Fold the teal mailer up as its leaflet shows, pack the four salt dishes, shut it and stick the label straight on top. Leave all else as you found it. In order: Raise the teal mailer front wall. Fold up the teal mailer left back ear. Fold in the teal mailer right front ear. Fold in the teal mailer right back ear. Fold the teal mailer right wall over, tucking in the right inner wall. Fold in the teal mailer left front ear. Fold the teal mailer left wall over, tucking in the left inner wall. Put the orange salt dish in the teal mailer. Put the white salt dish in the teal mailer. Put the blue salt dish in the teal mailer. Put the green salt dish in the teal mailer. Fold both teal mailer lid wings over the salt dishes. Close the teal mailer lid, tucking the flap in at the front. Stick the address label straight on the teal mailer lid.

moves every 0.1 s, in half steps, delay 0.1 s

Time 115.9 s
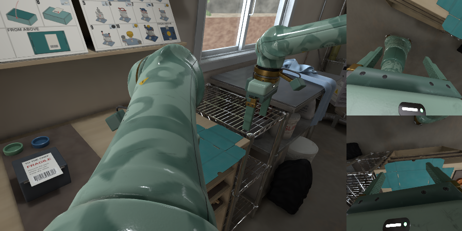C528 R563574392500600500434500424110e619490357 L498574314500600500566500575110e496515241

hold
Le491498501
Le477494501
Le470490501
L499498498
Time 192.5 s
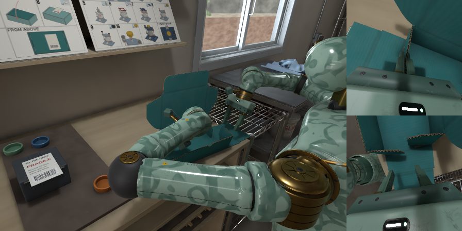C528 R564614451469593479444500583055e648575485 L498622421460579546576500566002e480577336

hold
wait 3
R513512455495518496523
R521526410488538493524
R495526414486546490500
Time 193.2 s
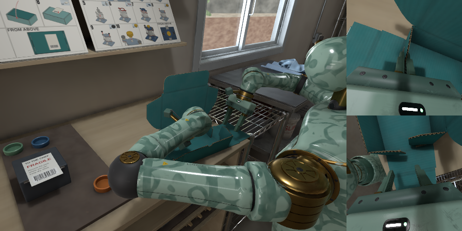C528 R566616444469593480453503588078e646578485 L498622421460579546575500566002e480577336

R462518441486542490489
R454510464494520495500
R458502480503496498481
R460498488511474502500
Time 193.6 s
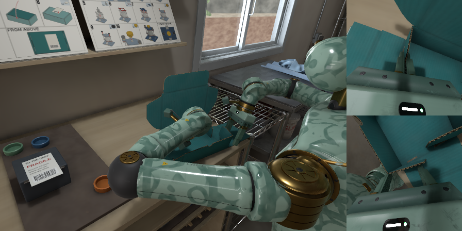C528 R558620432470593481473511596055e632579483 L498622421460579546575500566002e480577336

R462498487513460505475
R466496479518448505500
R473496475521444505489
R484498477515462504500
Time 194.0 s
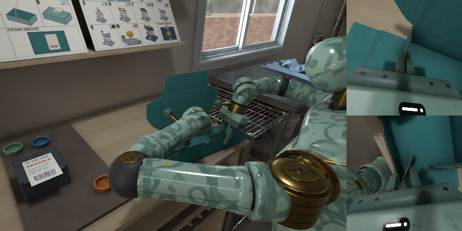C528 R551619428474595483443499582018e621574480 L498622421460579546575500566002e480577336

R493498486505484504500
R497500492501492502497
R500500500498502501520
R505498514491530497500
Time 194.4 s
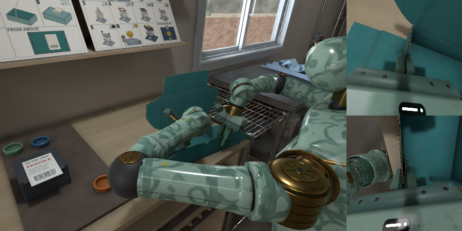C528 R549619426474595484433495574014e619573480 L498622421460579546575500566002e480577336

R510498529481558494540
R524498542476566492500
R532498546476560497500
R523500530484540499500
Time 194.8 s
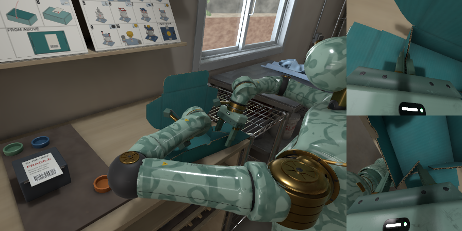C528 R553618433471594481468509594066e630579483 L498622421460579546575500566002e480577335

R513500513492518498511
R520498508499502498500
R536496517503490501487
R548488538512466507500
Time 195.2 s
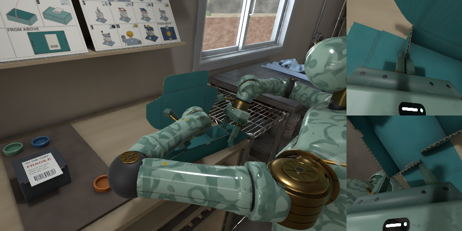C528 R558618436469593480479514597077e638579484 L498622421460579546575500566002e480577336

R550480563518448512465
R524472585516454509500
R495468593511470505500
R490478560504484502500
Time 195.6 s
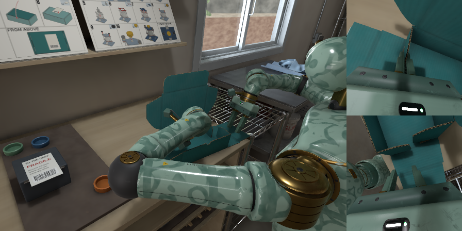C528 R566613451469593480450502586040e650574485 L498622421460580546575500566002e480577336

R496494519
hold
hold
hold
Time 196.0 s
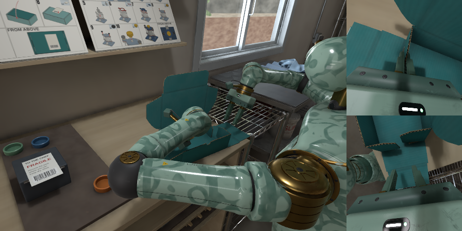C528 R565611456469593479446501584040e651574485 L498622421460580546575500566002e480577336

R512500511518474509492 L502512499498502497500
R525498519535448520485 L500512500498502494500
R530496523539440522500 L500512500500500493500
R529498524541438521492 L500512500502500492500
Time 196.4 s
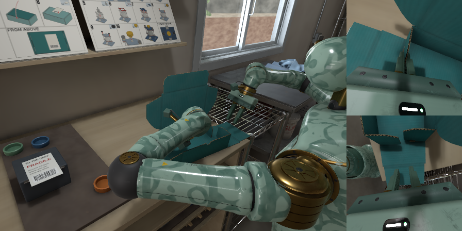C528 R569611459464593487427481566025e658572484 L498622421461580547576499565002e480577335

R527500522541438521500 L500510500502502492500
R528498520539440522493 L500510500502502492500
R530496519538440520500 L500510500500500493500
R529498521538438520496 L500510500500500493500
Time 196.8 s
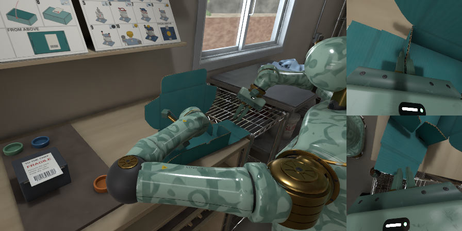C528 R575611464453588496413454517010e672573481 L498622421464580548576494565002e480578333

R529502521539438522500 L500510500502500492500
R529510521538442520495 L500510500502500492500
R526534528530454516500 L500510500502502492500
R520558530520470511500 L500510500500502490500
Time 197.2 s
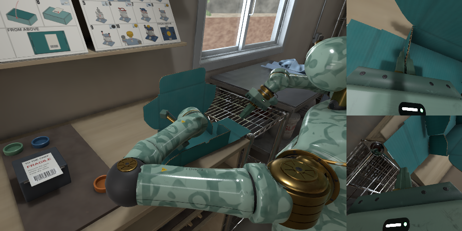C528 R582612469442581497425445464000e687575474 L498622421466580550575491565002e480578331

R507556517509486506500 L500510500502500492500
R495542503503496501500
R483522492
R474506484
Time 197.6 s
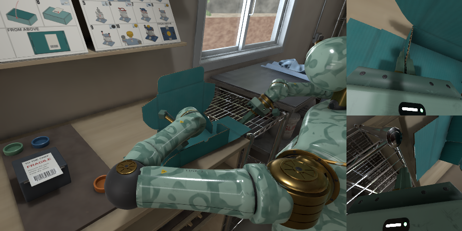C528 R583623472439579496431445453000e687578474 L498622421468580550575489565002e479578330

R472500480e472496516
R472496480 L502512499499500496500
R470478481 L502512499497500499500
R468456478500500500514 L503512501493500505500
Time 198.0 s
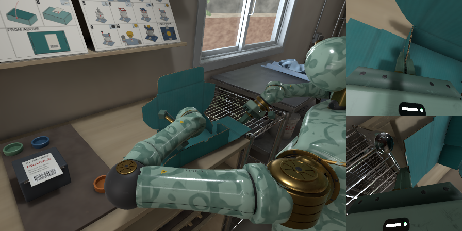C528 R577623468440580497430445454000e681577477 L497622421467580550575490565002e480578331

R459432472500496500510 L507512503492502506500
R455420473500492500540 L507512503492504503500
R453428474504488499540 L507512503496502501500
R449446474508486502540 L507512503496502501500
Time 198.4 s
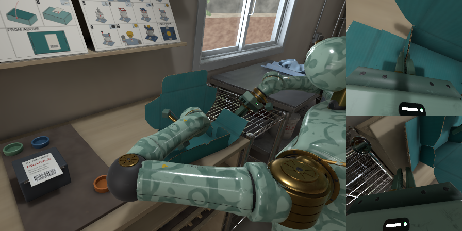C528 R568608463440580495432445451030e669572482 L497622421461580546575499566002e480577335

R436468471510486500510
R424484467509488503500
R422500464506490508500
R429512466502492513500
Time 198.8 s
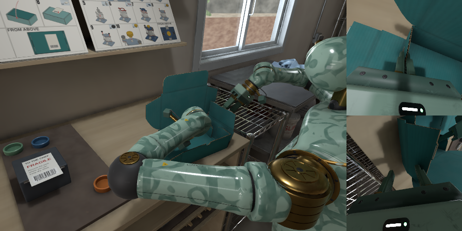C528 R553602456439579494439448440055e651570485 L498622421460579546575500566002e480577335

R443524473500494514500
R458534480502496513500
R472542490505498511500
R483552497508500504493e490520500 L504510502496504498500
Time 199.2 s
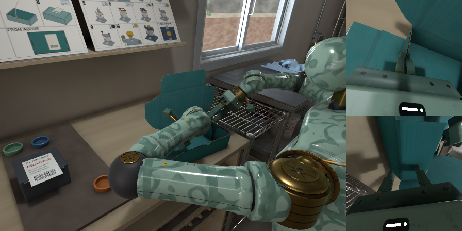C528 R542608451432573493446444437055e644576485 L498622421460580545575500566002e480577336

R496552501513504494500 L504504502494502495500
R504548499518510483488 L503498501490502492500
R510540500527522465500 L503498501
R511534498536532446490
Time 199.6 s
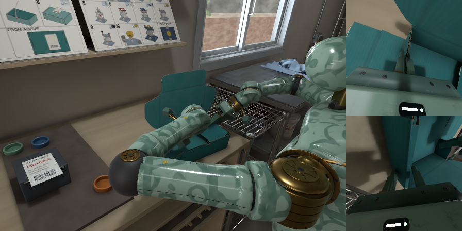C528 R542617451438578505439455435037e635573484 L498622421462582542575501566002e480575337

R512526499540534441500
R513524501534530447490
R516516506516516474490
R517512508499500498490
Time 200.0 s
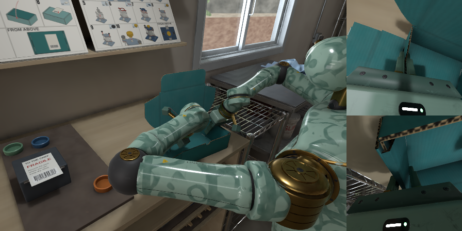C528 R543621451474589536417498445024e613559475 L498622421463583542575500566002e480575337

R517510508498498504490 L502500503
R511506505502498499490
R507502503502500496491
R509500503502500496491
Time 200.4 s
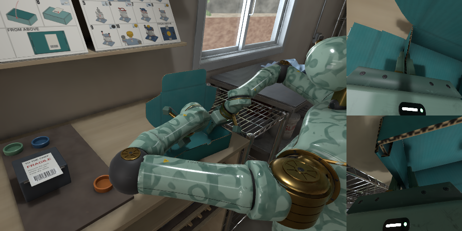C528 R545621451470589535417495444016e616559477 L498622421463583542576500565002e480575337

R508500504506504491493
R507502503509506484494
R506502501507504488495
R504502502502502496495
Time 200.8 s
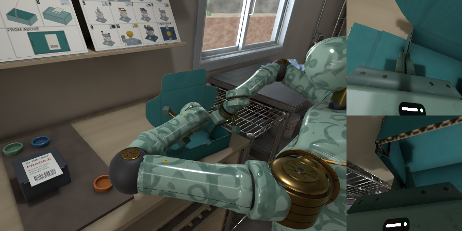C528 R545621452477589540416502447009e612557474 L498622422463583542576500565002e480575337

R504502502501502497495
hold
R504502502502502496508
R504504502506500501500
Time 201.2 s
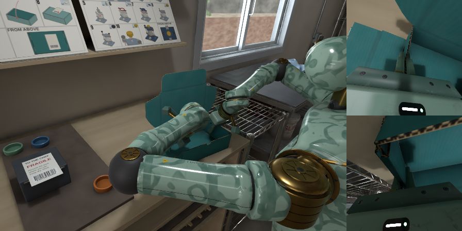C528 R545621452477589540415502447009e613557474 L498622422463583542576500565002e480575337

R504506502513500508500
R503508501516500513500
R504512499515498511500
R503514498509498506500
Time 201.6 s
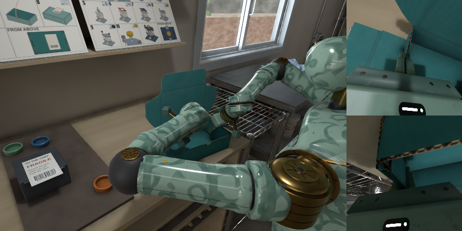C528 R545622452469582548416500446010e611556474 L498622422464583542576500565002e480575337

R504516499504498502508e496498498
R504518499e494496495
R504522499e495498496
R504524499
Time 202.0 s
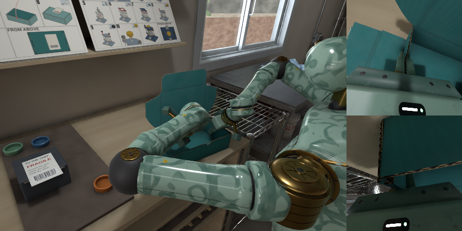C528 R545623452469582548415500447010e611554473 L498622421463583542576500565002e480575337

R503526501
R504526502506500501500
R504526502510500500515
R505524504512502499512
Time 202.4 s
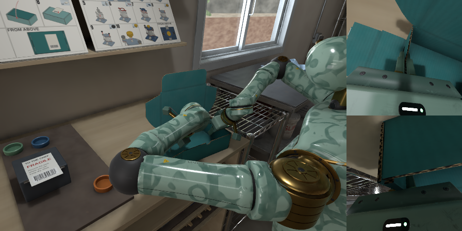C528 R546623452471583547415501447009e611554473 L498622421463583542576500565002e480575337

R506524505512504497500
hold
hold
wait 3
L498500501500500500514
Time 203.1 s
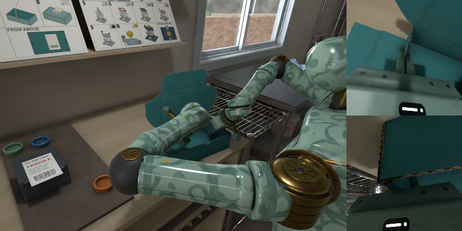C528 R546623452474584548415503448022e610554472 L498622421463583542576500565002e480575337

hold
hold
hold
R504516502511500505503 L495490493482506488514
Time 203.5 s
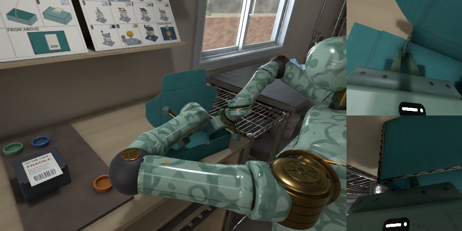C528 R546623452473584548415503448022e610554472 L498622421463583542576500565016e480575337

R503504501507498507500 L493466478453518467500
R503494498507498510500 L492440467441536453510
R503492498507498510500 L490420461462562458500
R502496499506498505493 L487424456490582468508
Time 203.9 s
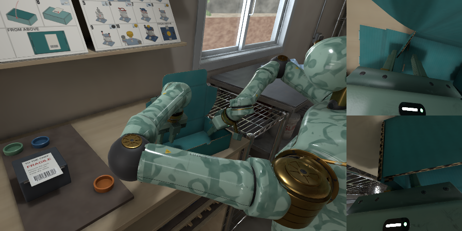C528 R546622451470582548416500446025e611553473 L496610415496598517591497541040e480566336

L495456450506586484500
R500500500503500501487 L511488449514582495509
L518500449517578500500
R500500500501502502496 L519502446518576502508
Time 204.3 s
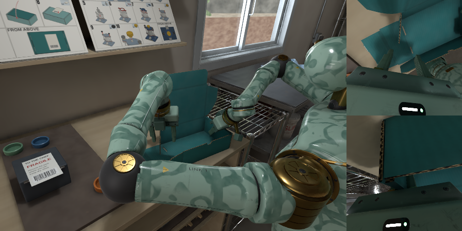C528 R546622451469581549416501446012e611553472 L497605404515596521597490478057e479571323

L519502446518576502500
R500500500501500502495 L519502446516578501509
R501500502503500501495 L518504444516578501500
R501500502503500501495 L517512450514570500500
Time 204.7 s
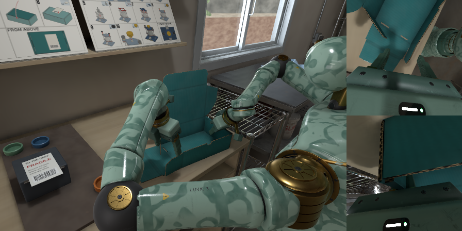C528 R546622451469581550415500447009e611553472 L501605392527594522568498426074e481576311

L510548469509540499500
R500502500500500500500 L501578494502510499470
L483562524496488498500
L467530547491470494490
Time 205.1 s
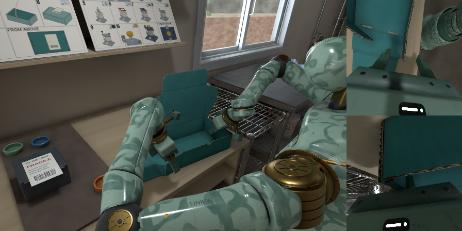C528 R546622451469581549415500447009e611553472 L500617391532593521557499418044e482582309

L456512559481442486500
L451502560474428484529
L458498560483452490500
L473496557497486499492
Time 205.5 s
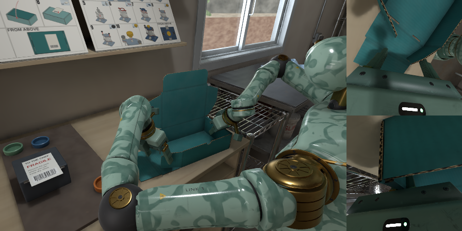C528 R546622451470581550415500448009e610553472 L491619404533593519583482447085e480582322

L498496543510522508500
L519498528518546512480
L531500517518550512500
L539500515515544511496
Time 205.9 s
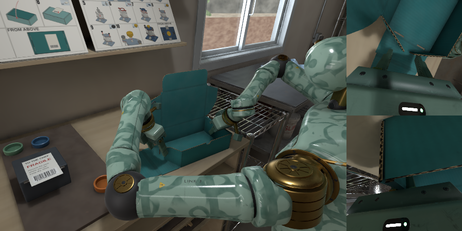C528 R546622451469581549415500447009e611553472 L493619411532593520566493426060e480584329

L545510520511532509500
L550516531508518504522
L549514532503508501500
L546510529500502500538
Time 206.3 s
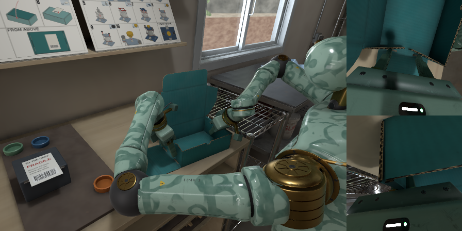C528 R546622451469581549415500447009e611553472 L503621417531593520553500415078e481587335

L540506523
L532504519502500499508
L520500511
L503498501500500500490
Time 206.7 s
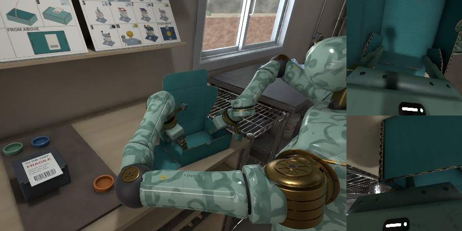C528 R546622451470581550415501447009e611553472 L510622421531593520553501415109e482588340

L483494490500500500490
L465488478500500500490
L457482469500500500490
L444474463500500500460
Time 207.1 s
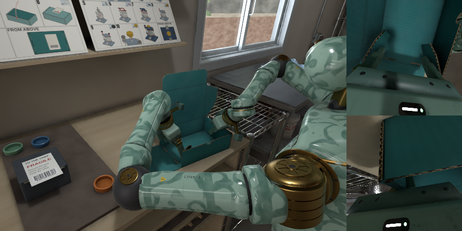C528 R546622451469581549416500446009e611553472 L504620416531593520553501415099e481587335

L410458443500500500460
L394450430500500500460
L434468453500500500481
L480488485
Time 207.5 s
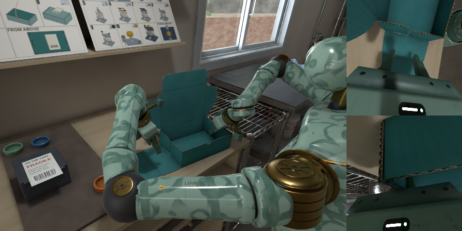C528 R546622451469581549416500446009e611553472 L485612405532593521553501415040e480581325

hold
hold
hold
hold
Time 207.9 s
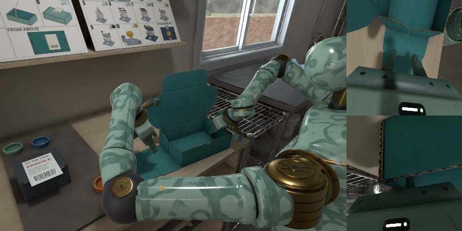C528 R546622451469581549416500446009e611553472 L485612405531593521553501415040e480581325

R498500508499496503500 L493498490495470486492
R497500514499494506500 L485498479492440474485
R496500515499494506500 L482496474490430471500
R493500514498494504500 L482496474490430471492
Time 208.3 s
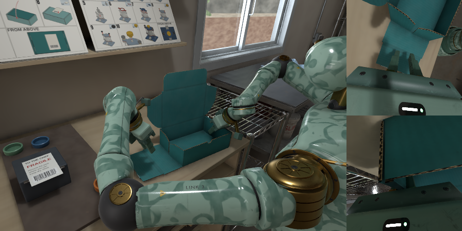C528 R546622453466581547417498444009e614554474 L483611401536589528579486440025e480580318

R494500516498494504500 L481496476490430471500
R496500515497494507500 L481496476491430470493
R495500513497494507500 L479496476491432470500
R493500514496494505500 L478498474490432471496
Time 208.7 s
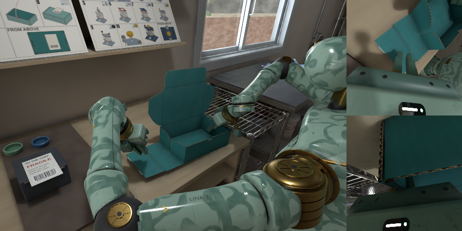C528 R544622457461581543420494440009e618556477 L478611396537583542593463490010e482579306

R494500516496492505500 L476504475490430471500
R496500515496492505500 L474512476491432472495
R496500515496494505500 L468534478494448477500
R495500513498496504500 L464556483497466485500
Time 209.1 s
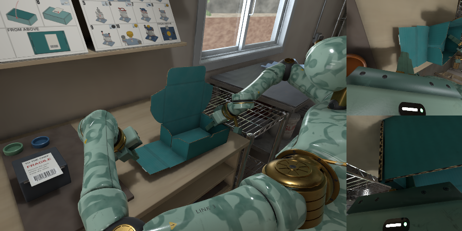C528 R543622460456581539424490436009e623558479 L472614391531579553576447536000e485579297

R497500509499496503500 L481556496498484494500
L499542506
L515522514
R500500500 L522506519500500500500
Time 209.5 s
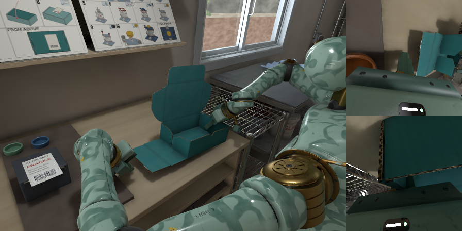C528 R543622461455581538425489434009e625559480 L470624392529579554572445542000e485582296

L525500522
L525496522
R499500498503500498500 L527476522
R499500498508500494500 L530454526500500500514
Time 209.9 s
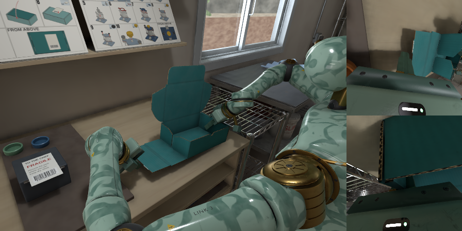C528 R543622461456581539425491434009e624558479 L476622397529579554572445543000e484582299

R498500497509500492500 L536432531500500500510
R494500495508500494500 L540418538500502500540
R495500496505500497500 L537426540502500503540
L538446545505500507526
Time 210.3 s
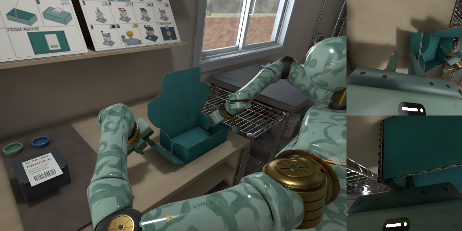C528 R542622461462581544425500434009e619555477 L483607404528579554572445543052e482579305

R499500498502500499500 L547466555504500509500
L554482562506498508500
L556498564509502503500
L552510559514504500500
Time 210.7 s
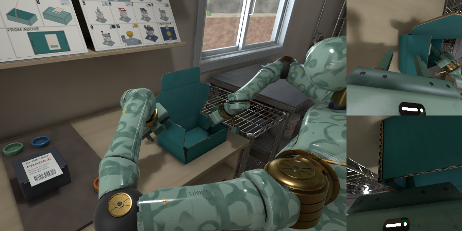C528 R542622461462581544424500434009e618555477 L494602417524578558575447540056e480578315

L543522548514504500500
L531532535513504498500e500520514
L519544524511502502500
L506552513507500507492
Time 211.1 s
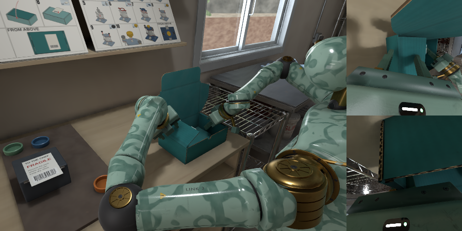C528 R542622461462581544424501435009e618555477 L501609425525572565576444533056e480583319

L501552502499496513500
L501546494486488519487
R501500502500500500500 L499500503500500500500
L505498504502500499510
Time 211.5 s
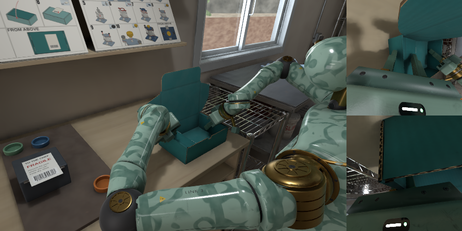C528 R542622461462581544424501435009e619555477 L501613425523572566577445533039e480585318

hold
L502500499
hold
L499502498498500501504
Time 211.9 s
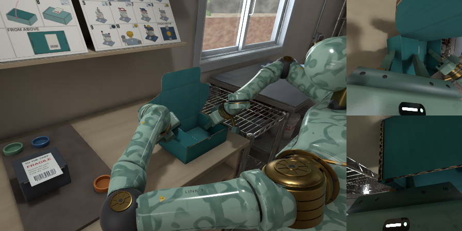C528 R542622461462581544424501435009e619555477 L501612426524571566577445532049e480585318

L499506498
L496510498497500499500
L496512498496498501500
L499512498496498505500
